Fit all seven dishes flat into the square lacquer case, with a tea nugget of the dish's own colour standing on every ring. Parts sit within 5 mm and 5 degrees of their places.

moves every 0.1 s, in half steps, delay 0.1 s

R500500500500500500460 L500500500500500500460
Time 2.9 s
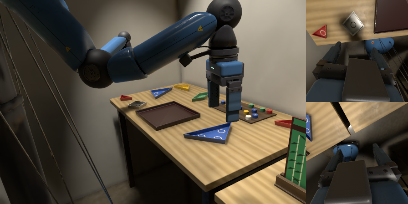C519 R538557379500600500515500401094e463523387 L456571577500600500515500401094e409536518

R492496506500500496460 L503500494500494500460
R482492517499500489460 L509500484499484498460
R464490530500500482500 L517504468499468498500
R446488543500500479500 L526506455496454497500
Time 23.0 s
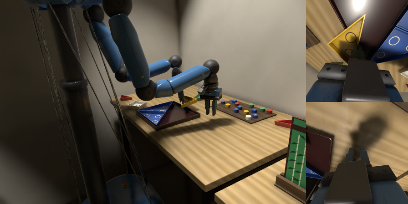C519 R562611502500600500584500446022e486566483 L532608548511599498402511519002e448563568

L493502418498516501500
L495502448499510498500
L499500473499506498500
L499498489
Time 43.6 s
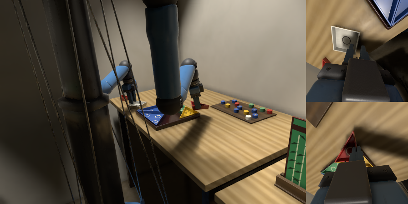C519 R546607520519598509492511401002e508568441 L457611575506599510449512415022e418568500

R388506553501524502500
R403506547501520502500
R423504539501516502500
R451504526501510502500
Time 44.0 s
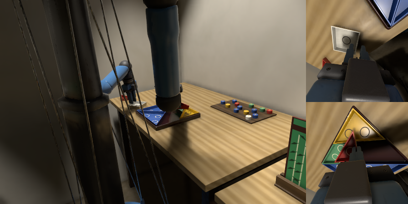C519 R522609531520598506474511404002e508568449 L457611576506599510449512415022e418568500

R474502514501506502500
R488500507
hold
hold
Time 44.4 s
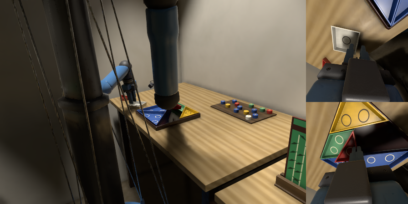C519 R515609534520598505468512406002e506567453 L457611576506599510449512415022e418568500

hold
R502510499 L501512502
R502522499497500499500 L501522502
R502526499 L501526502501498502500
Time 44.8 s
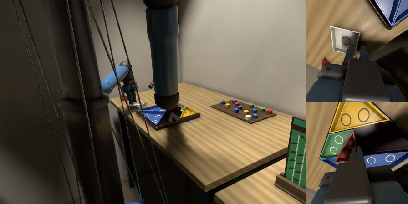C519 R515611534520598505468511406002e507567453 L457613576506599510449511415022e418568500

R500526500 L500528500
R499524498 L500524500
R499518498 L499518498
R500510500 L500512500
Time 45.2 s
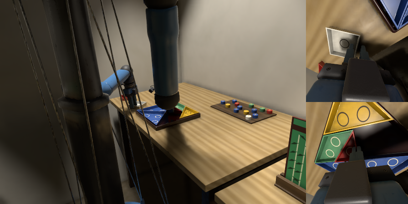C519 R515616534520598504468510406002e507567453 L457618576505599510450511414022e418568499

R500506500501500502510 L500506500500500500478
L500502500
R500500500
hold
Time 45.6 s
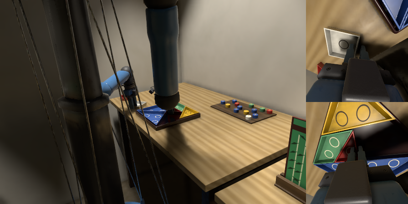C519 R515618534519598504468511406012e507567452 L457620576505599510450511414014e418568499

hold
hold
R500496500 L500496500
R500480500 L500476500
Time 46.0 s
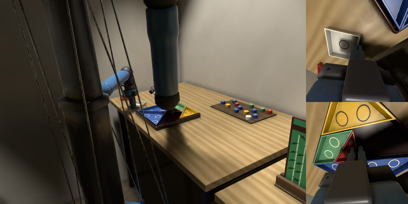C519 R515618534519598504468511406012e507567452 L457620576505599510450511414002e418568499

R502462499 L500456500
R510460497500498500500 L507450492
R524466494498492501523 L516454480
R551472489499482503500 L533468460500496500500
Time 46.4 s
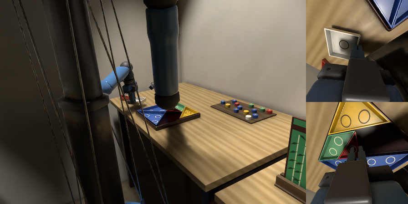C519 R517611534519598505470511405012e507567453 L458611575505599510450511414002e418568500

R577478484498472505500 L551484439499494498500
R595480479497464506500 L563492423499494498500
R605478476497460506500 L570492415500492500500
R607478475496460505500 L573494411500492500500
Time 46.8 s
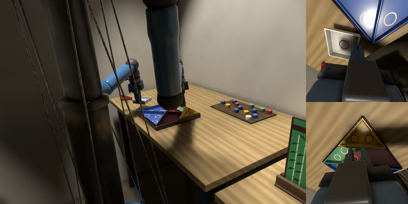C519 R534606530513599507492508401032e509567451 L470607561505599510454511412002e416568497

R609480476496460505500 L574496413499492498500
R610482478496460505500 L572498414499492498500
R609484476494458506500 L574500413499492498500
R610486473493458504500 L574502413499492498500
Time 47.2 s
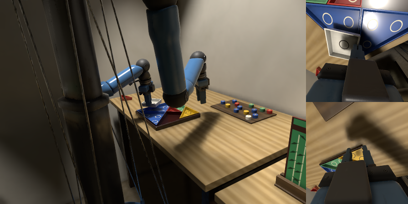C519 R558601525506600507522505403035e515567454 L486607541504599511459512409002e415568497

R610488473493460504500 L574504413499492498500
R611490475493458504500 L576504412499492498500
R609492474492460502500 L572506414497492499500
R594494477494466501500 L561508427497494499500
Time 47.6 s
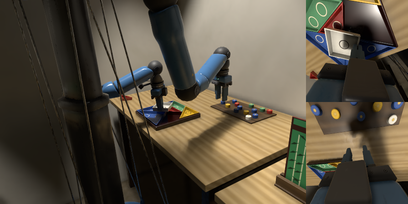C519 R583599519501600503551502414035e528563461 L502608522504599511465512407002e422568499

R574496481496472500500 L549506442500496500500
R546496489497482499500 L532502463500496500500
R524496494497490499500 L518500479
hold
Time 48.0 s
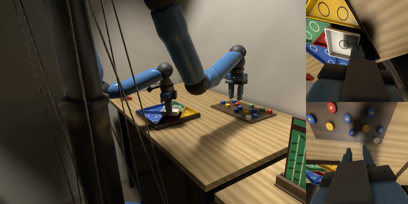C519 R597598516499600500565501424035e538559465 L511609511503599511468511406002e431567499

hold
R498500501
hold
hold
hold
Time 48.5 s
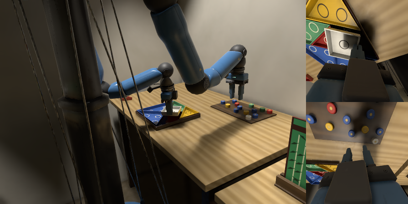C519 R598598516500600500566500425035e539558465 L511609511503599511468511406002e431567499

hold
L499500503
hold
hold
L500498500502500499500
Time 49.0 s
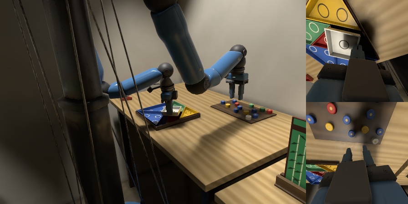C519 R598598516500600500566500425035e539558465 L511609511503599511468511406002e431567499

hold
L499504498
L502514499
L502522499498500501500
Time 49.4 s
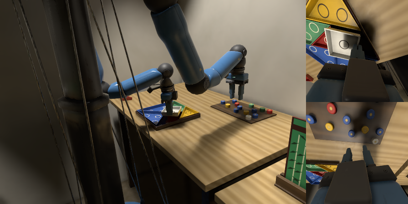C519 R598598516500600500566500425035e539558465 L511610511503599511468512406002e431567499

L502524499
L500524500
L500520500
L500514500
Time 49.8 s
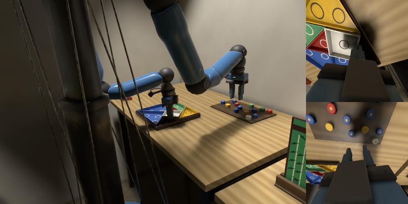C519 R598598516500600500566500425035e539558465 L512616511503599510468511406002e431567499

L500508500
L500504500500500500510
hold
hold
hold
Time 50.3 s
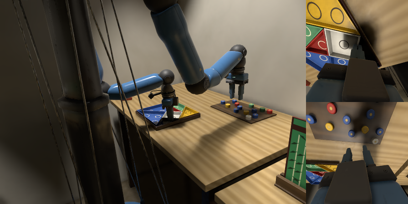C519 R598598516500600500566500425035e539558465 L512618511503599510468511406002e431567499

hold
hold
L499490498
L499470498
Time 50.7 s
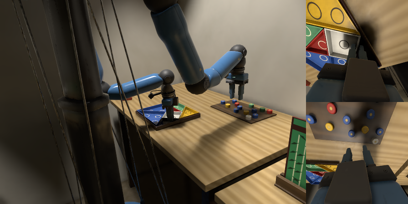C519 R598598516500600500566500425035e539558465 L512618511503599510468511406012e431567499

L494462506
L482466514
L456476532496500500510
L424486556490500503500
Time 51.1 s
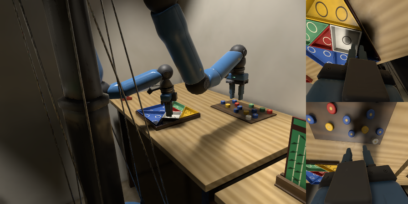C519 R598598516500600500566500425035e539558465 L510611512503599510468511406012e430568499

L408496569488500504500
L411506568490500503500
L431510550493500504500
L459508529
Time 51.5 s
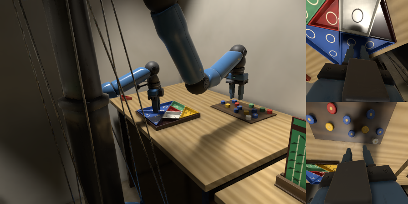C519 R597598516500600500566500425035e539558465 L492609526502600502468503405022e418568498

L482504514498500501500
L494502506
hold
hold
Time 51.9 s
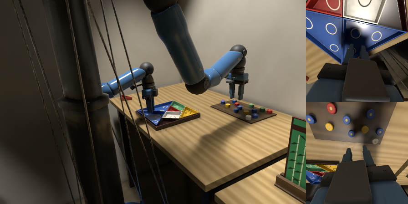C519 R598598516500600500566500425035e539558465 L486611530501600500468500405022e415568497

B500501499
B498506493
B494516481
B490527467
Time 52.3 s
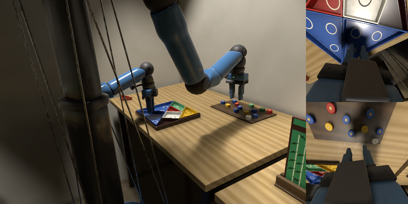C519 R597598515500600500565500424035e538558465 L486611530500600500467500405022e415568498

B488536456
B486542449
B485546444
B485546443
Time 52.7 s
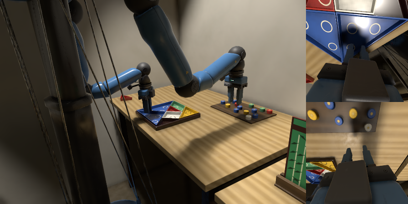C519 R589598500500600500555500417035e524558458 L481611529500600500456500410022e406568506

L503500501 B486542447
B488536454
B491528464
B494518476
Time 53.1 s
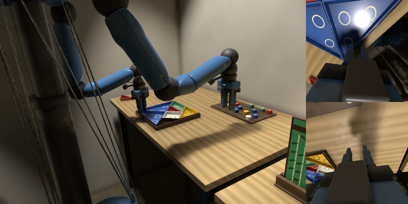C519 R576598483500600500541500409035e505558452 L474611530501600500442500419022e396568519

B497507489
hold
hold
hold
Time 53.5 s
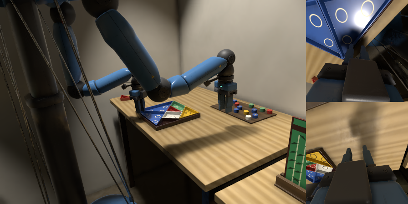C519 R572598479500600500537500407035e500558451 L472611530501600500438500421022e395568522

hold
hold
hold
hold
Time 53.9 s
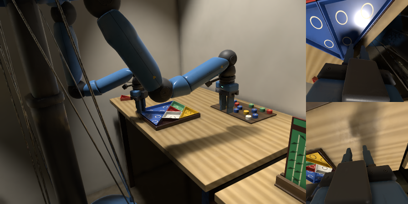C519 R573598479500600500537500407035e500558451 L473611529500600500438500421022e395568522

hold
hold
R522516473500502500500 L493498517
R543532445500506500500 L487496539
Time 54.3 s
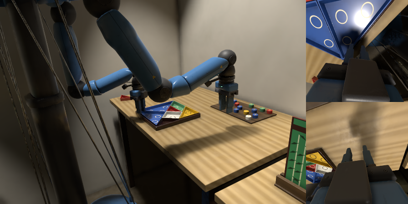C519 R573598479500600500537500407035e500558451 L473611530500600500438500421022e395568522

R558548431500508500500 L479496563498502501500
R560556430500506500500 L473494585497504504500
R544546447500504500500 L467492604
R523524472 L463492615499502503500
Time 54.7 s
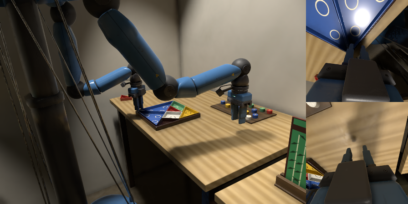C519 R584608465499600500533500406035e507555447 L468610543499600498437498422022e394568521

R508508489499502498500 L462494620497504504500
L460496621
L460496621499504503500
R501500502 L459498619499504503500
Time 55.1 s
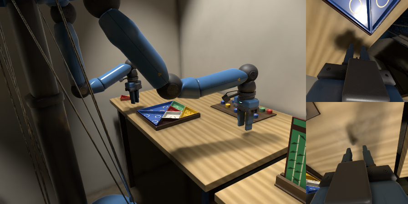C519 R587612461499600500531500405035e509554445 L461608568498600496436496423022e399568524

L462500620500504504500
L462502620500502504500
L462502620497502504500
L460504621497504504500
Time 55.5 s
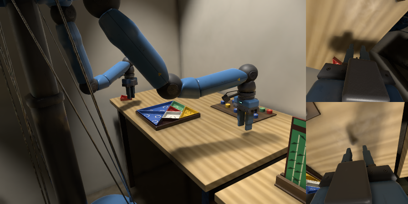C519 R587612461500600500531500405035e509554446 L452609594496600494434493425022e407567535

L460504621499504503500
L463506617499504503500
L468506601
L474504579502502504500
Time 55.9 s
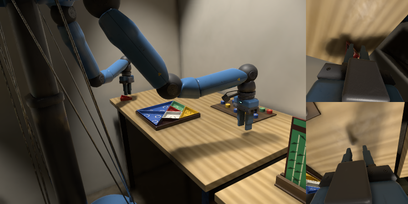C519 R587612462500600500531500405035e509554446 L443610620494599491432490427022e412562554

L484502551
L492500527
L497498511500500500500
hold
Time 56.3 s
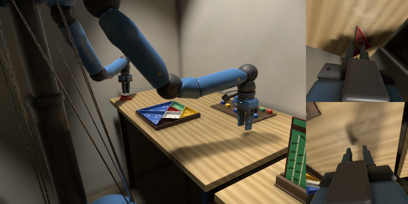C519 R587612462500600500531500405035e509554446 L439611632492599492432489428022e414557563

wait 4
R499498498
hold
R499500498
hold
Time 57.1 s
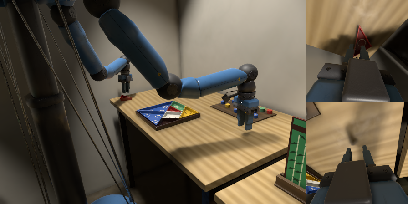C519 R587612461500600500531500405035e509554445 L439611633492599492432489428022e414557564

hold
L500514500
L500528500
L500530500
L500526500
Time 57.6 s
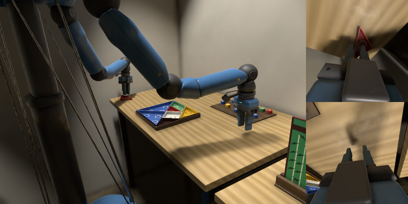C519 R587612461500600500531500405035e509554445 L439615633492599491432489428022e414557564

L500518500
L500510500500500500478
hold
hold
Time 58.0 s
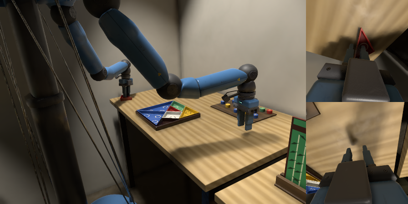C519 R587612461500600500531500405035e509554445 L439618633492599491432488428022e414557564

hold
hold
hold
L498496501
L498478501
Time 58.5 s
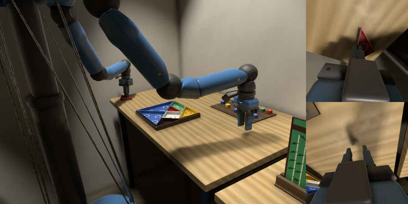C519 R587612461500600500531500405035e509554445 L439618633492599491432489428002e414557564

L501458497500502500500
L505450488500504500500
L511454474500510500500
L526470447500522500500
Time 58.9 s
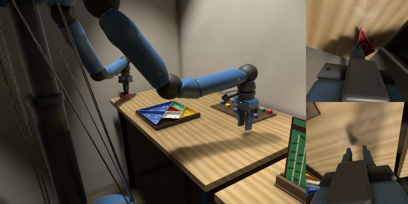C519 R587612461500600500531500405035e509554445 L440611632493599492431489429002e414557563

L539488420498532501500
L549494401498540501500
L554494392500546500500
L556494389502546499500
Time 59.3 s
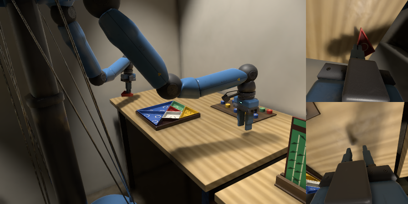C519 R587612461500600500531500405035e509554445 L448607616490599494417489446002e414562552

L556496389503546496500
L557496390503546496500
L557498390503546496500
L558498388501546497500
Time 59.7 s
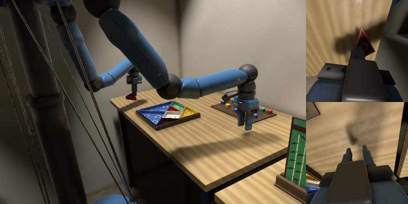C519 R587612461500600500531500405035e509554445 L460606592491600500403491478002e411566537

L558498388499546498500
L558498388497546499500
L558500388497548499500
L558502388498548501500
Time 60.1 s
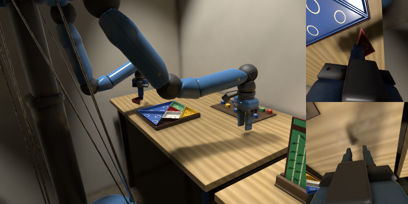C519 R587612461500600500531500405035e509554445 L473605567492600504401492513002e409567529

L558502388498546501500
L558502388498546501500
L560504387497546504500
L558506388498546505500
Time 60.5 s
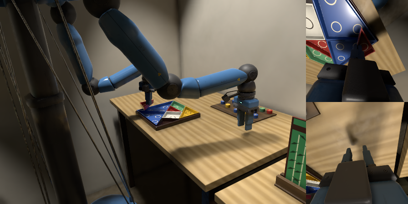C519 R587612461500600500531500405035e509554445 L485606543493600507412491547002e413567525

L560504387497546504500
L560504387498546501500
L559504389498546501500
L551504405498540501500
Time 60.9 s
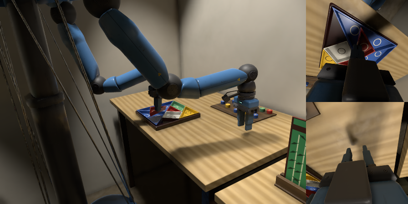C519 R587612461500600500531500405035e509554445 L497607518492599509434488575002e424564520

L541504424499530498500
L526502450499520498500
L514500475499510498500
L508500489497504499500
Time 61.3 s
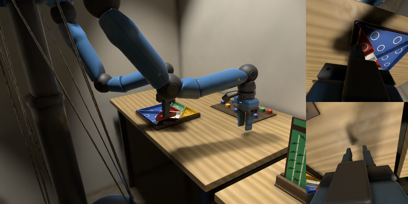C519 R587612461500600500531500405035e509554445 L506608501494599511454488588002e432561514

hold
L500498500500500500500
hold
L500500500
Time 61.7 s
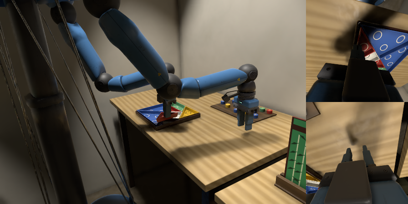C519 R587612461500600500531500405035e509554445 L507608500495599510456489589002e433561513

L501510502
L501520502
L498526501
L498524501
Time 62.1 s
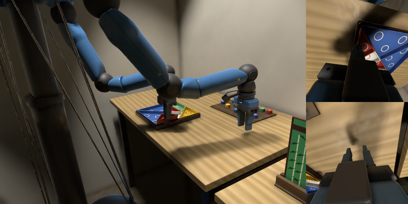C519 R587612461500600500531500405035e509554445 L507611500495599510456489589002e433561514

L500520500
L500518500
L500512500
L500506500500500500510
